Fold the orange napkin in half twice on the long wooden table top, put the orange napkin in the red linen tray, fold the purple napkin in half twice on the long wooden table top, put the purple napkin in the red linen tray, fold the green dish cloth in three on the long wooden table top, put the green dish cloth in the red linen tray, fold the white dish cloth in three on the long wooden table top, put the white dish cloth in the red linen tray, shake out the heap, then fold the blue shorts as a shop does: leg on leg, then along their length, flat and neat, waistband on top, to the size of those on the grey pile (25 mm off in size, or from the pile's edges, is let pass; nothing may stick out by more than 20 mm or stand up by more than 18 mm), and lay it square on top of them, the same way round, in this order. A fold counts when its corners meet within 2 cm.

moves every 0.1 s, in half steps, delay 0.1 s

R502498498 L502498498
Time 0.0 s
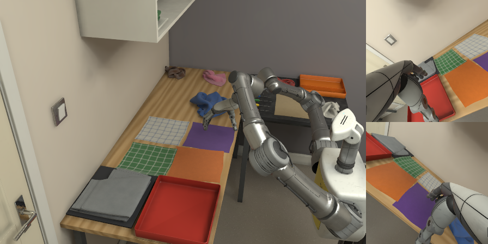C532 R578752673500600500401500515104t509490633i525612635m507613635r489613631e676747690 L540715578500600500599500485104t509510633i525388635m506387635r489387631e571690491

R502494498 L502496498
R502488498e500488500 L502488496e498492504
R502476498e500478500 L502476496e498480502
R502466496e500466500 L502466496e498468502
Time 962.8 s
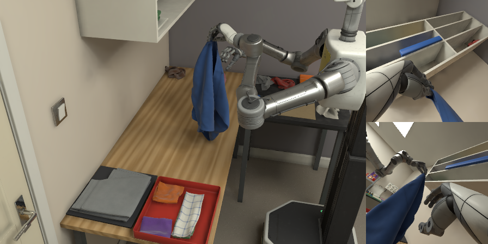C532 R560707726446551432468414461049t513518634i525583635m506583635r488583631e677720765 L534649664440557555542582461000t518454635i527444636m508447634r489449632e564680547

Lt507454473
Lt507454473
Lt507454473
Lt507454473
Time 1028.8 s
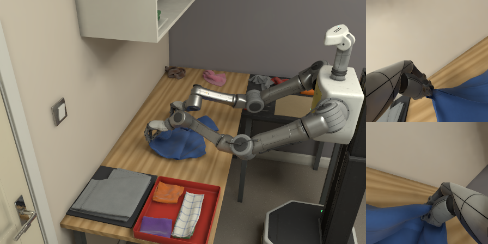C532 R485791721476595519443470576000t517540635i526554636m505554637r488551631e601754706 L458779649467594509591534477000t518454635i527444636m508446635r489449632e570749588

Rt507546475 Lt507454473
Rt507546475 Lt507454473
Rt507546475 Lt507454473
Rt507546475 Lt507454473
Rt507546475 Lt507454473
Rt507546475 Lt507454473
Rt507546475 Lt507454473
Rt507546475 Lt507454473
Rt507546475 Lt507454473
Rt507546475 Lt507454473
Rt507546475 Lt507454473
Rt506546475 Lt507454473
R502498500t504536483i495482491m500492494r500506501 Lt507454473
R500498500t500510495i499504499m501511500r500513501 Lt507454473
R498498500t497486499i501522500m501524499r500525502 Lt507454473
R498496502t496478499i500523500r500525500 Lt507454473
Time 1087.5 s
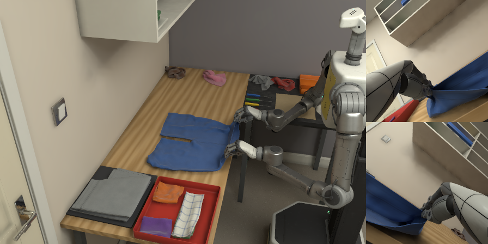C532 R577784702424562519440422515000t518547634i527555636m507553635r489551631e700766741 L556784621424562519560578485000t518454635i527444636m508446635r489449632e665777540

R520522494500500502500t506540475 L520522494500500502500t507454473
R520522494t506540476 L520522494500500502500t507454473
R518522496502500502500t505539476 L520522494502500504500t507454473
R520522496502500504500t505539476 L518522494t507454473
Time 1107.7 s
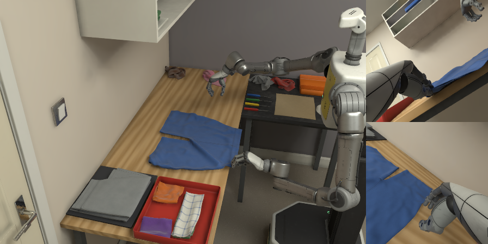C532 R552753729509600496403509524039t514524634i525578635m506579635r488579632e649726764 L565797619421557520556582486000t518454635i527444636m508446635r489449632e668775534

R562476512500500494500 Lt507454473
R560478510500500494500 Lt507454473
R556480508 Lt507454473
R552482508500500496500 Lt507454473
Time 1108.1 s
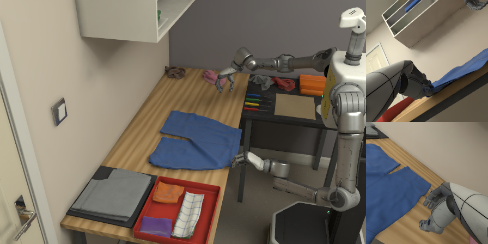C532 R565749732511599497404512524039t514524634i525578635m506579635r488579632e657724769 L565797619421557520556582486000t518454635i527444636m508446635r489449632e668775534

R542486506500500496500 Lt507454473
R530492504 Lt507454473
R516496502 Lt507454473
R506498498500500498500 Lt507454473
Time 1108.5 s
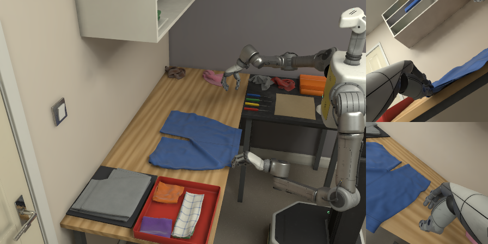C532 R571747733513599497404513524039t514524634i525578635m506579635r488579632e662723771 L565797619421557520556582486000t518454635i527444636m508446635r489449632e668775534

Lt507454473
Lt507454473
Lt507454473
Lt507454473
Lt507454473
Lt507454473
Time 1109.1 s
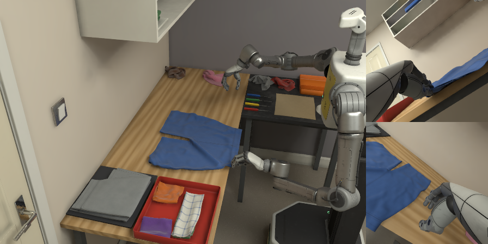C532 R571747733513599497404514524039t514524634i525578635m506579635r488579632e662722771 L565797619421557520556582486000t518454635i527444636m508446635r489449632e668775534

Lt507454473
Lt507454473
Lt507454473
Lt507454473
L502494500498500502500t507454473
L502488500494500504500t507454473
L502480504488500508500t507454473
L500472508482500510500t507454473
L500466510478500512500t507455473
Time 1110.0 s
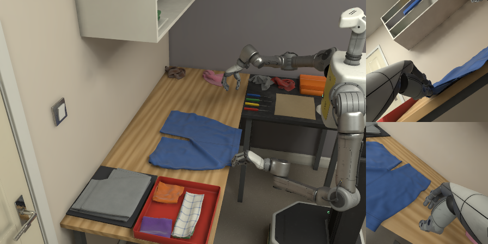C532 R571747733513599497404514524039t514524634i525578635m506579635r488579632e661722771 L565794619418555517552583480000t518454635i527444636m508446635r489449632e668775535

R502498498 L502462512476502514500t507455473
L504462516476502514500t507455473
L504464518476502514500t507455473
L506464520474502516500t507455473
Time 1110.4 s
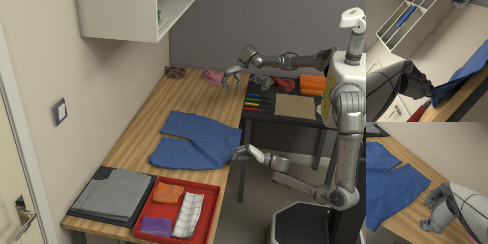C532 R571747733513599497404514524039t514524634i525578635m506579635r488579632e661723771 L565786622414550508544583465000t518454635i527444636m508446635r489449632e668776537

L506464520474504514500t507455473
L506464522474504514500t507455473
L506466526474506514500t507455473
L506466528474506514500t507455473
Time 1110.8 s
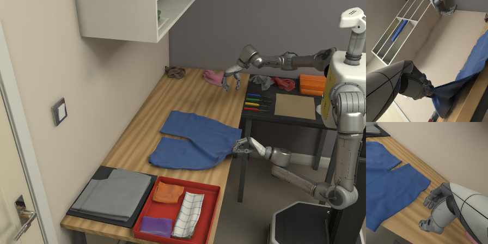C532 R571747733513599497404514524039t514524634i525578635m506579635r488579632e661723771 L566779627409541501535578449000t518454635i527444636m508446635r489449632e668777540

L506466530474504514500t507455473
L508470530474504514500t507455473
L508472532474506512500t507455473
L508474532474506512500t507455473
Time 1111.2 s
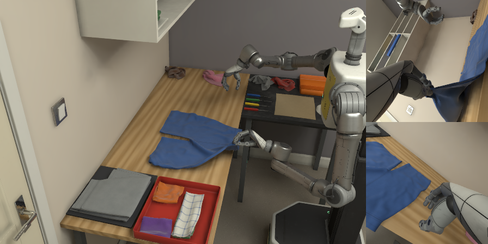C532 R571747733513599497404514524039t514524634i525578635m506579635r488579632e661723771 L567772633405532497525570433000t518454635i527444636m508445635r489449632e667779545

L508478532474504512500t507455473
L510480534474506512500t506455473
L510480536474506512500t506455473
L512480538474506510500t506455473
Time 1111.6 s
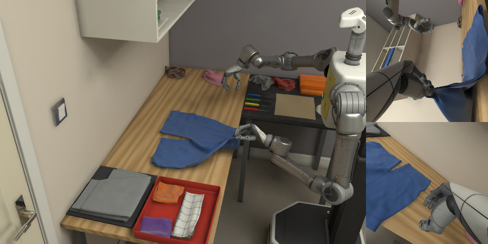C532 R571747733513599497404514524039t514524634i525578635m506579635r488579632e661723771 L568767641403522495517557420000t518454635i527444636m508445635r489449632e668780552

L512482538474506510500t506455473
L512482538474508510500t506455473e492504528
L512484540472508510500t506455473e474502516
L512486540472506510500t506455473e462502512
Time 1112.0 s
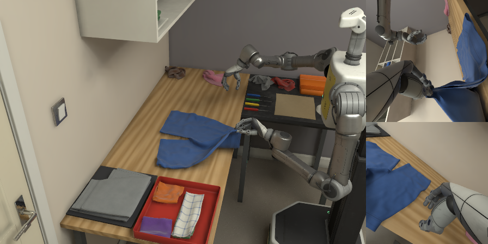C532 R571747733513599497404514524039t514524634i525578635m506579635r488579632e661722771 L570763650401514496509541409000t518453635i527444636m508445635r489449632e667781558

L514488540474506510500t506455473e454500508
L514492542474506508500t506455473e446498506
L514498542474506508500t506455473e450496510
L514502540474506508500t506455473e464498518
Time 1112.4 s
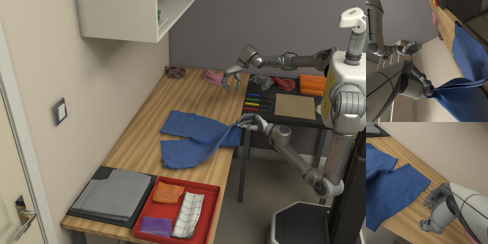C532 R571747733513599497404514524039t514524634i525578635m506579635r488579632e661722771 L573761659400506498503523403000t518453635i527444636m508445635r489449632e657781560

L512504540474506506500t506455473
L512508540476506504500t506455473
L514510542476506506500t506455473
L514514542476504506500t506455473
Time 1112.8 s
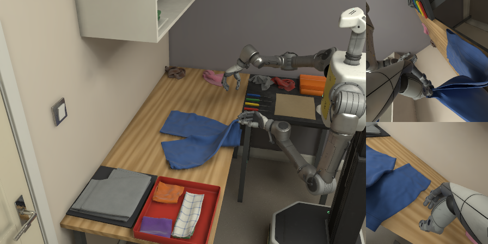C532 R571747733513599497404514524039t514524634i525578635m506579635r488579632e661722771 L575763668400501502498505400000t518453635i527444636m508445635r489449632e653781565

L512516542476504504500t506455473
L512518540476506504500t506455473
L512520538476506506500t506455473
L510520536478506504500t506455473
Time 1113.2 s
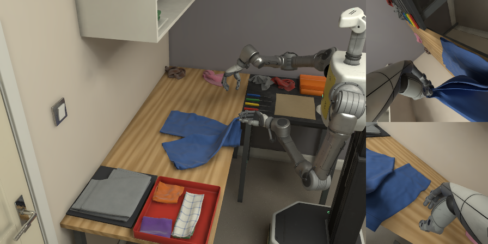C532 R571747733513599497404514524039t514524634i525578635m506579635r488579632e661722771 L578767678400497505495487401000t518453635i527444636m508445635r489449632e649781571

L510520534480504502500t506455473
L510522532482504502500t506455473
L512526532484504504500t506455473
L510528530484502504500t506455473
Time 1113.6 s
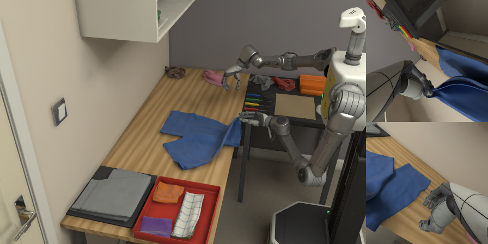C532 R571747733513599497404514524039t514524634i525578635m506579635r488579632e661722771 L580772686400495509493473404000t518453635i527444636m508445635r489449632e647780577

L508532528484502502500t506455473
L508532526484504502500t506455473
L508532522486504502500t506455473e486496520
L506526518490502500500t506455473e488496518
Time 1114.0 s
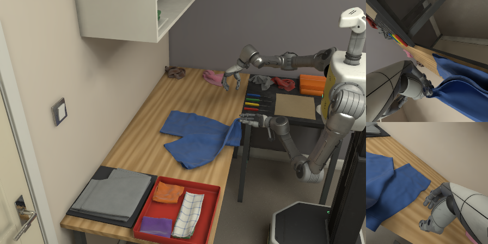C532 R571747733513599497404514524039t514524634i525578635m506579635r488579632e661723771 L581779692401494511492461408000t518453635i527444636m508445635r489449632e646780582

L506520514492502500500t506455473
L504512506t506455473
L502504500t506455473
L500498498498500500500t506455473
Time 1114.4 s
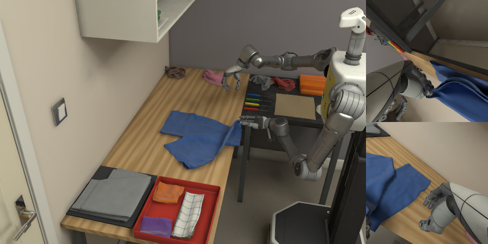C532 R571747733513599497404514524039t514524634i525578635m506579635r488579632e661723771 L582783695401494512492457410000t518453635i527444636m508445635r489449632e645779584

Lt506455473
L502498498t506455473
Lt506455473
Lt506455473
Lt506455473
Lt506455473
Lt506455473
Lt506455473
L502502500498500500500t506455473
